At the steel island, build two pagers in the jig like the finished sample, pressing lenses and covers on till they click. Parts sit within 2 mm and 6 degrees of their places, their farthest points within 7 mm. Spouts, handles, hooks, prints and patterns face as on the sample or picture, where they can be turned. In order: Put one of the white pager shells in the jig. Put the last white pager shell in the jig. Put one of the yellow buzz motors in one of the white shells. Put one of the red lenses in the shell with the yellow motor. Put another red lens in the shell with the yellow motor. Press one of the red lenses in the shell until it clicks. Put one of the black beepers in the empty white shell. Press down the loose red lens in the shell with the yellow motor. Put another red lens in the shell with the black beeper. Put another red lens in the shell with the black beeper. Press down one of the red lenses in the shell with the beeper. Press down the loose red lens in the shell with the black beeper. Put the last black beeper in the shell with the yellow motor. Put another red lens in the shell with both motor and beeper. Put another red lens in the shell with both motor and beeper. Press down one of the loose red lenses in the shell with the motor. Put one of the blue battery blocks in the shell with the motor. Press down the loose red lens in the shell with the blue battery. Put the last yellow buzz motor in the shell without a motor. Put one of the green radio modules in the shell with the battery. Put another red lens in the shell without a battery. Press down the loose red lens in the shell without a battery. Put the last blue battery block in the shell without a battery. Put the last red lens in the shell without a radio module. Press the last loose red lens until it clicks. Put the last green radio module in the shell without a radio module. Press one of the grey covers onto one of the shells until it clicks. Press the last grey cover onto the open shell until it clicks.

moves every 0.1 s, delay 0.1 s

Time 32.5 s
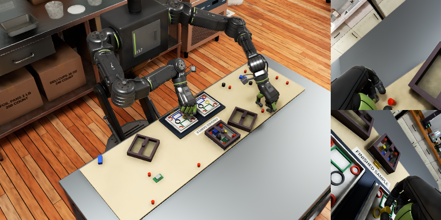C547 R525775502481597484565500424002t518534606i518558608m506544565r489542558l478541552e462717477 L620780515500600499434500575012t517472606i518434607m506456574r490460566l478461559e591727609

hold
hold
R498505500 L499504500
R498510500 L498509500t500496500i500505500
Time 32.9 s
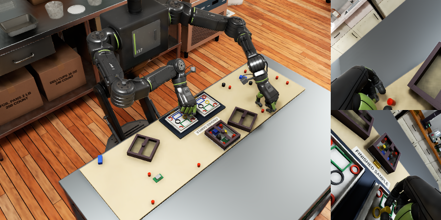C547 R525775502481597484565500424002t518534606i518558608m506544565r489542558l478541552e462717477 L619780514500600500434500575012t517472606i518434607m506456574r490460566l478461559e591727609

R499509499 L498507500501500499500
R499504500501500498500 L498502499
R498501500505500494500t500501500i501495497 L498499499500500500500t501497500i501505500
R498500500509500490500 Li501505500
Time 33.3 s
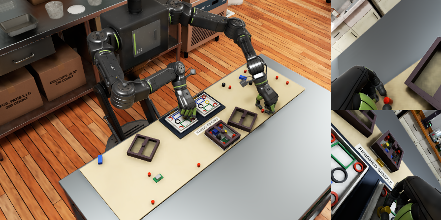C547 R525779502482597484565500424002t518534606i518558608m506544565r489542558l478541552e461719477 L619783514500600500434500575007t517469606i518438608m506456574r490460566l478461559e590728609

R498500499510500488500
R497500499509500488500 Lt500498500i500505500
R498500499506500493500 Lt500500499i500501499r500500499
R499499500 Lt500498498i500503498m500500497r500500497l501500498
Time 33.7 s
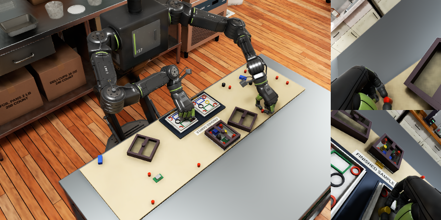C547 R525780502495600496565500424002t518533606i518558608m506544565r489542558l478541552e451722473 L619783514500600500434500575003t518467606i519442608m506456574r490460566l478461559e590728609

L500499501
Lt500496499i500503499m500500497r500500497l501500497
Li501504499m500500497r500500497
Lm500500497r500500497l500500498
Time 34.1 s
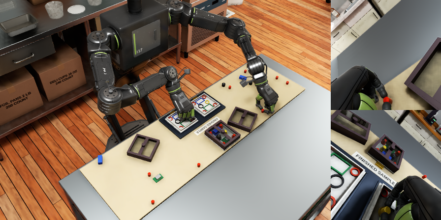C547 R526780502499600500565501424002t518533606i518558608m506544565r489542558l478541552e449723473 L619783514500600500434500575002t518466605i518443608m506456572r490460564l479461557e590728609

Lm500500497r500500497l500500498
Lm500500497r500500497l500500498
Ri501497499
R499500500t499500500i500499500 Lm500500497r500499498l500499498
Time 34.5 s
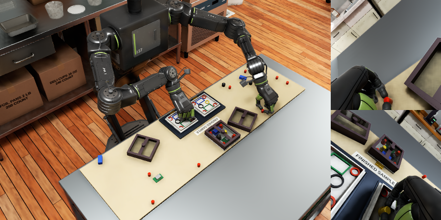C547 R525780502499600500565501424002t518533606i518558608m506544565r489542558l478541552e449723473 L619783514500600500434500575002t518466606i519443608m506456568r490460560l479460555e590728609

Rt500498500i500502500 L497496500
R499500500t500495500i499504499 L495491501500501500500
Rt500495501i499504500 L486486501501504499500m500499499r500499499l500499499
R499498501t500498500i499504500m500500501r500500501l500500501 L472484500502507498500
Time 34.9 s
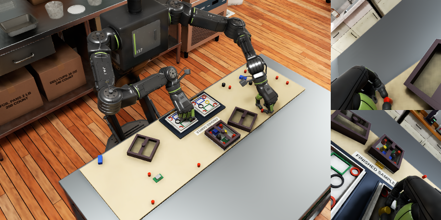C547 R526780502499600500565501424006t518531606i518560608m506544565r489542558l478541552e449723473 L618781514500600500434500575002t518466606i519443608m506456565r490459558l478459553e590728609

R498494500m500499505r500498503l500499504 L460485499502510497500
R497489498m500500506r501497504l500499503 L452486498502512497500
R495487490500501500500t500499500i500503500m500500506r501497504 L447488498502513496500t500496499i500505498r499499500e500495495
R491489476500502500500m500500505l501500502 L445491498502514496500e500494493
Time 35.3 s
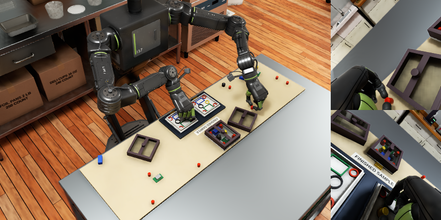C547 R525778502499600500565501424009t518529607i518564608m506543569r490540560l478540555e449721473 L603775514504600502446500584002t518466606i519443608m506455564r490458557l478459552e591726610

R487492464500503500500m500500502r500500502 L445495498503514496500
R484494457500504500500m500500502 L446496498502514497500
R483495454500505499500r500501501l500500502 L446496498502514497500
R483496453500505499500r500501502 L446496499502514496500
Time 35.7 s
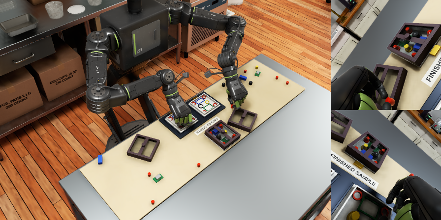C547 R521774487499600500562501421012t518528607i518566608m506544573r490539563l479540557e438718470 L580772512511599504465500594001t517466607i519444608m506455564r490458558l478459552e591725607

R483497453500504500500 L446496499501514496500
R483498454500504500500l500500501 L447496499501514496500e493498475
R484499454500505500500r500501501 L447497499501514496500e492497473
R484499454500505500500l500499501 L447498499500514496500
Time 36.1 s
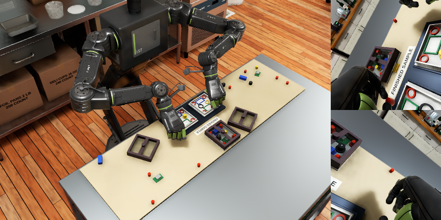C547 R513774466499600501556501417012t518528607i518566608m506544574r490540565l478540559e424717470 L556771511518598503486500599001t517466607i519444608m506455564r490458558l478459552e588725597

R484499454499504500500 L447499499500514496500
R484499454499504499500 L447500500500514496500
R484500454500505499500 L455503500500512497500
R484501454500505500500 L468507501500508498500
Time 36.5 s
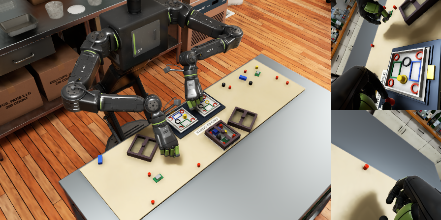C547 R507774448499600500551501414012t518528607i518566608m506544574r490541566l478539560e417716471 L536771510524597499504500600001t517466607i519444608m506455564r490458558l478459552e582726584

R485501455499505500500 L483507501499504499500
R486502455499504500500 L494503502499502500500
R486502455499504500500 Lt501495498
R485503455499505500500
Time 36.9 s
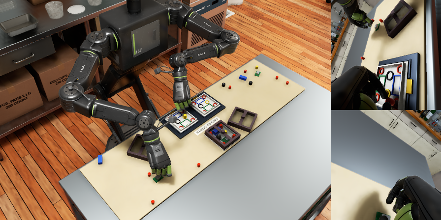C547 R500775426499600501545501411012t518528607i518566608m506544574r490541566l478539560e416717471 L523773509527596496515500599001t517466607i519444608m506455564r490458558l478459552e579728578

R484504455500505499500 L500499501
R484506455500504499500
R488508463499503500500
R493509477499503500500
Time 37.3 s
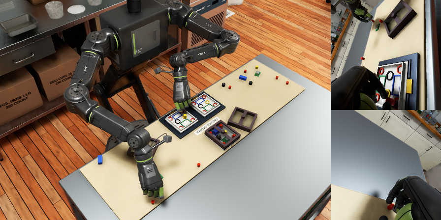C547 R492778403500600501538501408012t518528607i518566608m506544574r490541566l478539560e421718471 L523773509527596495515500599001t518466607i519444608m506455564r490458558l478459552e579728578

R497506490
R498502498
hold
R500498502
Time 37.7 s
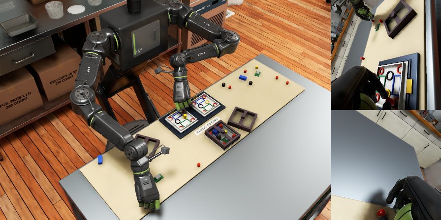C547 R490781396500600501536501407012t518528607i518566608m506544574r490541566l478539560e425720470 L523773509527596495515500599001t518466607i519444608m506455564r490458558l478459552e579728579

hold
hold
hold
R501498503 L501499502
R502497504
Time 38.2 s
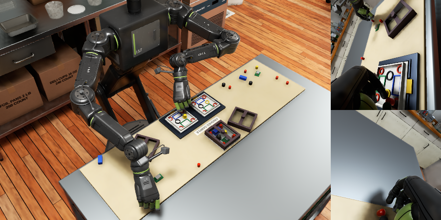C547 R490781396500600500536500407012t518528607i518566608m506544574r490541566l478539560e425720470 L523773509527596495515500599001t518466607i519444608m506455564r490458558l478459552e579728579

hold
hold
R499499501
L501500501
R500503501 L501503501
